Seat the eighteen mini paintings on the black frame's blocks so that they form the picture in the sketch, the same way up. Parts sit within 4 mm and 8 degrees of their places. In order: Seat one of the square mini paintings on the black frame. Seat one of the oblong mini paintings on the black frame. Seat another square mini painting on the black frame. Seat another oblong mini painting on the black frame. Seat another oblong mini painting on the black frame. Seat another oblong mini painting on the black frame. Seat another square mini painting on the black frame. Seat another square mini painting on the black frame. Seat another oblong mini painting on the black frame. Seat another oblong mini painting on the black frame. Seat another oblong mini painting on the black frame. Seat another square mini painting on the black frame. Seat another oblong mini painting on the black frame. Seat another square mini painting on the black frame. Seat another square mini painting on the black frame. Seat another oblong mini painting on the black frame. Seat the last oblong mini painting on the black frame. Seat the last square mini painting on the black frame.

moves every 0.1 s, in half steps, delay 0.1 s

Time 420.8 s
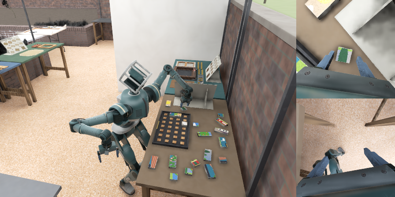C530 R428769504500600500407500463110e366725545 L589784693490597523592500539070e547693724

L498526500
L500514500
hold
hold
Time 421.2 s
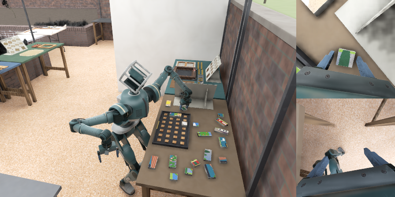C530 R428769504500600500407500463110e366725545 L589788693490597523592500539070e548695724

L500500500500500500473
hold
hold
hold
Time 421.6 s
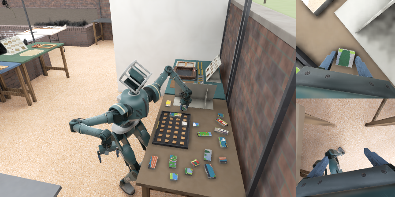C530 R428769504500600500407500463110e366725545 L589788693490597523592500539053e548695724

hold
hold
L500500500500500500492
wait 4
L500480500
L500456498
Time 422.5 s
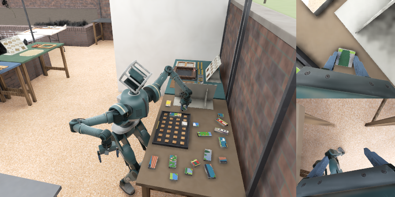C530 R428769504500600500407500463110e366725545 L589788693490597523592500539049e548694724

L497434492500496500500
L491426479500492500500
L478442443500480500500e500480486
L466466404500468500500e529496478
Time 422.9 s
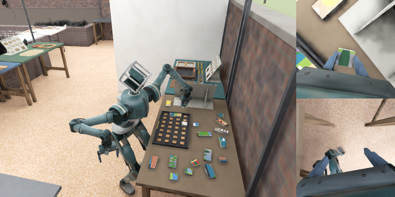C530 R428769504500600500407500463110e366725545 L588774689490597522590499544049e544688723

L460486384500460502500e552510469
L457498379498458502500e561508457
L455502377498458500500e560492437
L454502375498456500500e553472420
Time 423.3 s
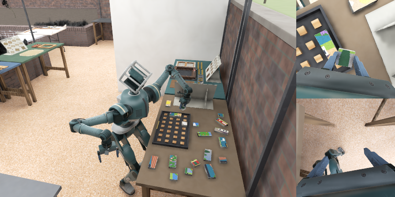C530 R428769504500600500407500463110e366725545 L579771664484597519574499568049e556688713

L456502373498456500500e545464405
L456502373496456501500e536462398
L456502373496456501500e537482404
L459504377496458501500e543510419
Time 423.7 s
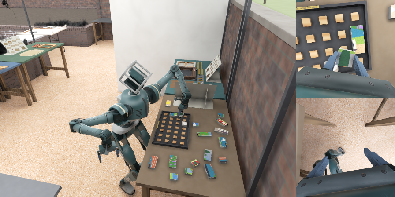C530 R428769504500600500407500463110e366725545 L569771638479597513548499587049e565681691

L464512390496462501500e545532433
L469522409498468502500e540538442
L480536440498478502500e530532453
L492544471498490500500e520522469
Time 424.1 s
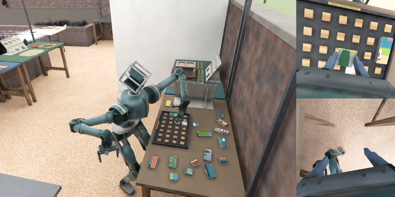C530 R428769504500600500407500463110e366726545 L562774616476597507525499597049e573687678

L501530490
L502512498
hold
hold
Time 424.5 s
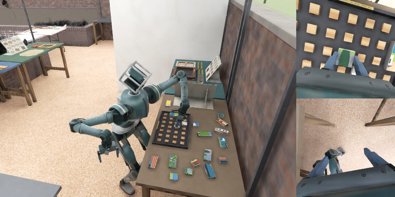C530 R428769504500600500407500463110e366725545 L561780614476597506523500597049e574688676

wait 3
L498510498
L496520499
L496524501
L498524500
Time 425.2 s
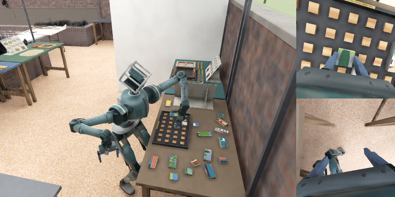C530 R428769504500600500407500463110e366725545 L561782614476597506523500597049e575690674

L500522500
L500516500
L500508500
hold
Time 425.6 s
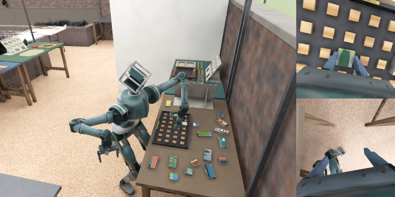C530 R428769504500600500407500463110e366725545 L561786614477597506523500597049e576691673

hold
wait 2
L500502500498500500510
L500502500498500500505
hold
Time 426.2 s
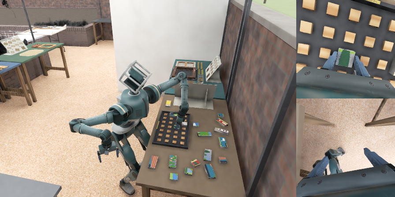C530 R428769504500600500407500463110e366725545 L561787614477597505523500597054e576691673

hold
L500490500
L500470500
L500452500
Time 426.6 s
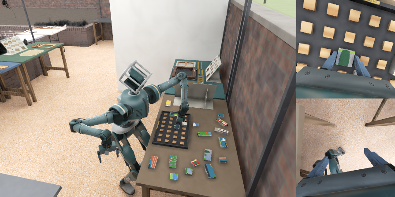C530 R428769504500600500407500463110e366725545 L561784614477597505523500597054e575690674

L500444500
L500454500e493494519
L500478500e500504512
Le502504502
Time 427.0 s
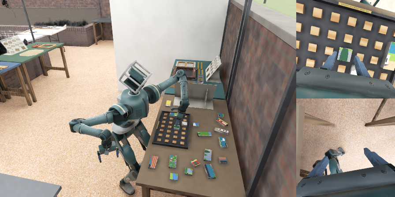C530 R428769504500600500407500463110e366725545 L561775614477597505523501597054e573688678

L500500500
hold
R500498500 L500496500
R500488500e500488500 L500486500e500488498
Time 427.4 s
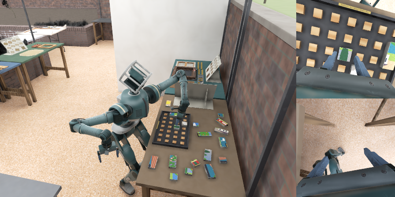C530 R428769504500600500407500463110e366725545 L561774614476597505523500597054e573688678

R500472500e500472500 L500472500e502472498
R500458500e500456500 L500460500e502458498
R500450500e500452500 L500452500e500454498
R500442500e500454498 L500442500e496450503
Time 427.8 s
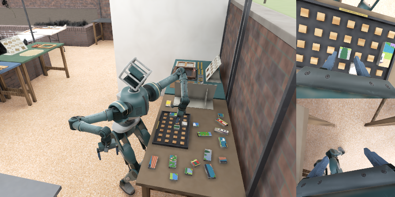C530 R428760504500600500407500463110e366717545 L561766614476597505523500597054e574680678

R500448500e500456500 L500446500e498452500
R500454500e500454500 L500454500e500456498
R500456500e500456500 L500458500e500458498
R500458500e500458500 L500458500e500460498
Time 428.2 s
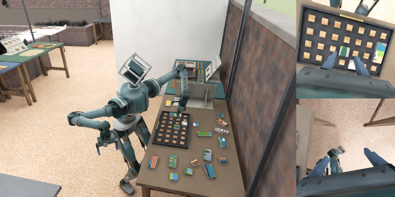C530 R428749504500600500407500463110e366708545 L561755614476597505523500597054e573670679

R500460500e500460500 L500460500e500460498
R500462500e500460502 L500462500e502460498
R500462500e500458502 L500460500e502458498
R500466500e498454502 L500464500e503460495
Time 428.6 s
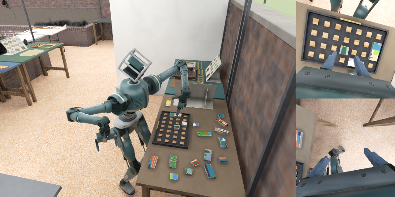C530 R428741504500600500407500463110e366699545 L561746614476597505523500597054e573660679

R500476500e498462502 L500476500e503468495
R500488500
L500498500
hold
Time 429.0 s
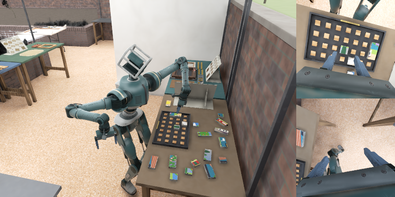C530 R428738504500600500407500463110e366694545 L561743614476597505523500597054e574656678

hold
hold
R500500500
B498501496
B495503488
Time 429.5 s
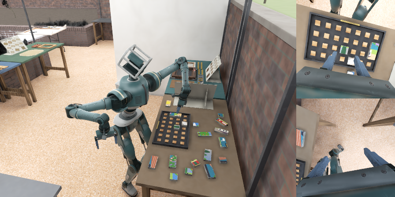C530 R427738504500600500407500463110e365694546 L561743613476597505523500597054e574656678

B491506479
B488509470
B484512462
B481514455
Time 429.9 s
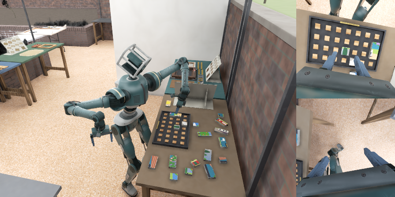C530 R415738514500600500404500471110e357694560 L557743611477597507531500595054e576656674

B478515448
B476517442
B474520435
B472522430
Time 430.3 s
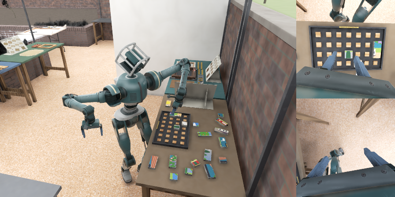C530 R392738536500600500401500488110e343694592 L550743607479597511547500588054e579656666

B470523426
B468524423
B468525420
B467526418
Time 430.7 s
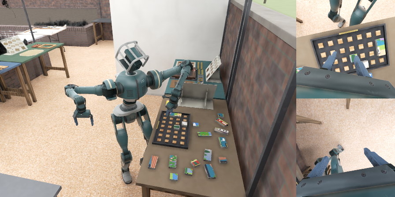C530 R369738571500600500401500512110e334694637 L539743604482597516566500575054e581656655

B467526418
B467525418
B467525419
B468525421
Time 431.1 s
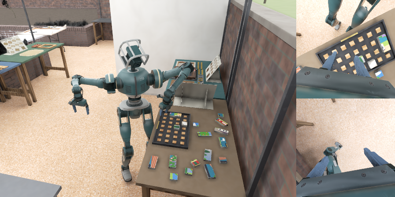C530 R354738614501600500407500536110e337694686 L527743604486597520583500556054e580656643

B470524424
B471522428
B473520433
L500500500 B475518439
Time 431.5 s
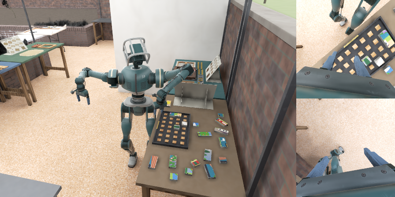C530 R350737653500600500417500555110e349694728 L516743606491597522593500537054e577656632

B477517444
B480515451
B483512459
B486510467
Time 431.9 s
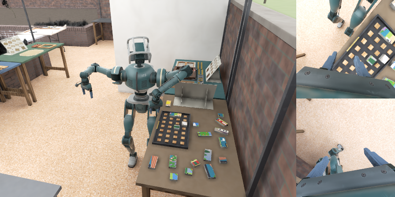C530 R353737681500600500426500567110e362694754 L510743609494597523597500522054e573656626

B489507475
B493505483
B497502492
hold
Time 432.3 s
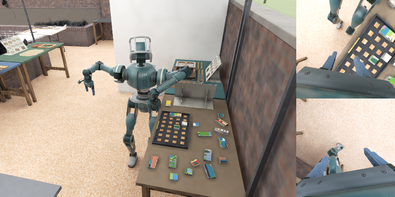C530 R354737690500600500430500571110e368694764 L507743610495597524599500517054e572656624

hold
hold
hold
L520504497498494500516
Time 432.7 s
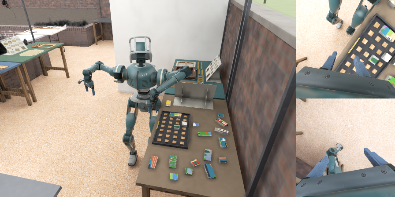C530 R354737690500600500430500571110e368694763 L507743610495597524599500517054e572656624

L539510493498486500500
L561516489496478499500
L579520487496472499500
L598522482494466497500
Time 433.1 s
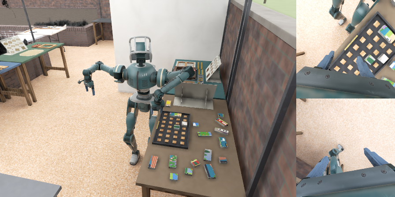C530 R354738690501600500430500571110e368694763 L520746608492598520595501532070e583660630

L612526480494460497500
L620528479493458495500
L618526479493458495500
L591520483495468495500
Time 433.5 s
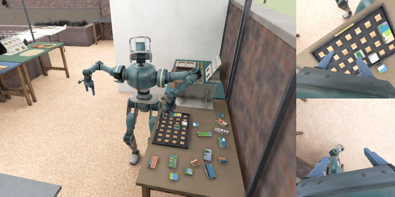C530 R354737690501600500430500571110e368694763 L545752604489599513581501559070e601673646

L561514489497478496500e534562540
L549510491497484496500e529578536
L543510492497486496500e523620535
L543510492497486496500e513646533
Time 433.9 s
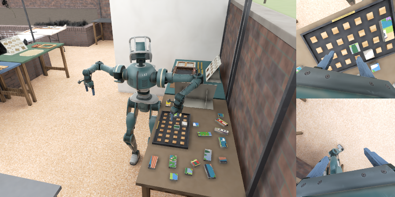C530 R354737690501600500430500571110e368694763 L556755602489599510572501569070e608692655

L561514489497480494500e503620536
L601522486497466492500e499600553
L623526481495458493500e495578551
L629528482497456492500
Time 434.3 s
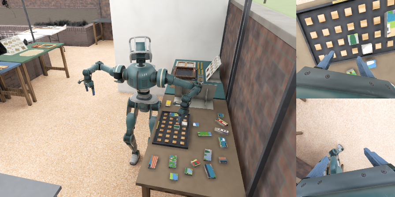C530 R354737690500600500430500571110e368694763 L574759599491599505555501583070e608715664

L628528480497456492500
L628528478497456492500
L627528480499458490500
L627528480499458490500e503488495
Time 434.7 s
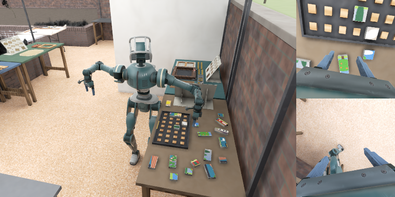C530 R354737690500600500430500571110e368694763 L601766595495600502526500597070e607721669

L614534480497460492500
L591548485499468492500
L561558489499480494500
L531556492e493516491
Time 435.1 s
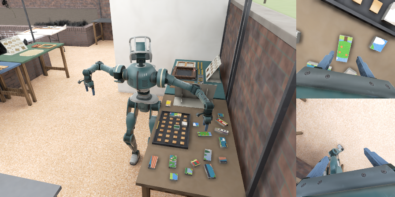C530 R354737690500600500430500571110e368694763 L620776592499600501503499600070e607719666

L511542494498498498500
L504520497
hold
hold
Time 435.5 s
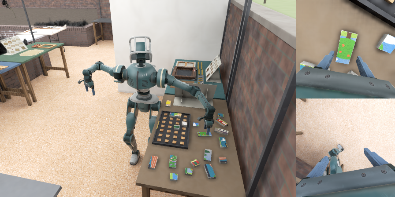C530 R354737690500600500430500571110e368694763 L622782592499600500502500600070e606722665

hold
hold
L492512497
L485526494
L489530495
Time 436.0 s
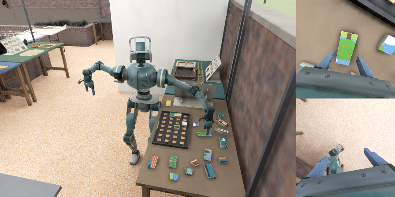C530 R354737690500600500430500571110e368694763 L620785591500600500502500600070e606723665

L497526496
L500522500
L500518500
hold
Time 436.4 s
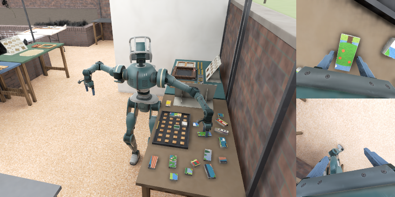C530 R354737690500600500430500571110e368694763 L620790591500600500502500600070e605725664

hold
L500500500
L500500500500500500473
hold
hold
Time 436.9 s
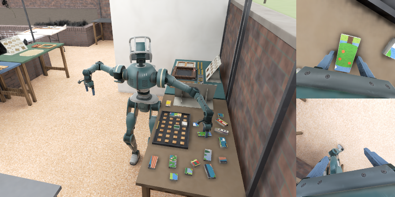C530 R354737690500600500430500571110e368694763 L620790591500600500502500600061e605725664

hold
hold
hold
L500500500500500500492
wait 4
L500480500
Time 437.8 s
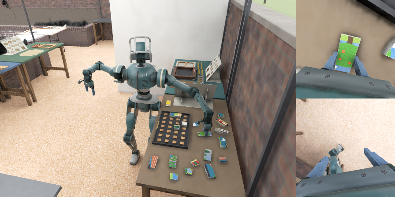C530 R354737690500600500430500571110e368694763 L620790591500600500502500600049e605725664

L498456500
L494430499
L482418499502502500500
L442432490502506500500
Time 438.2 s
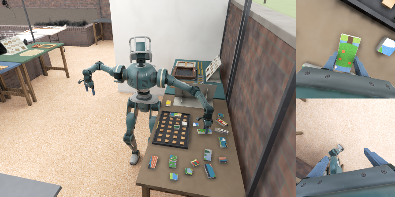C530 R354737690500600500430500571110e368694763 L618777591500600500502500600049e607721665

L401458482500510500500e502484488
L380480476500514500500e501480476
L371494475500514502500e495486464
L369500474500514502500e485502454
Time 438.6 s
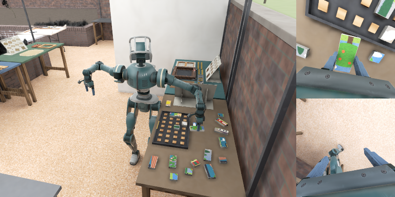C530 R354737690500600500430500571110e368694763 L594771586500600500511500599049e607717660

L373502473500514502500e472528447
L384508476498512502500e463550449
L400518480498510502500
L436532487500506500500
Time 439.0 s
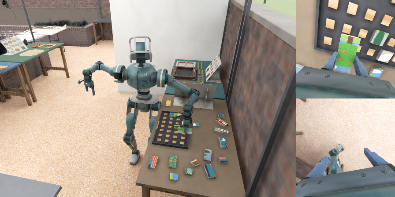C530 R354738690500600500430500571110e368694763 L569773581500600500521500598049e599726650

L466540491500504500500
L487530496
hold
hold
